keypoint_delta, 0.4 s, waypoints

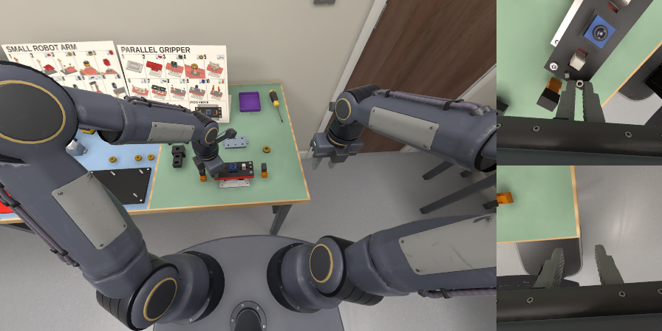R 222 499 313, 0 100 0, 100 0 8, 40. L -118 591 336, 0 100 0, 55 0 -83, 9. Base. Head -4 58. Camera 671, 0 85 53, 100 0 0

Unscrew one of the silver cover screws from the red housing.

R500500500 L505500498508499519491499478
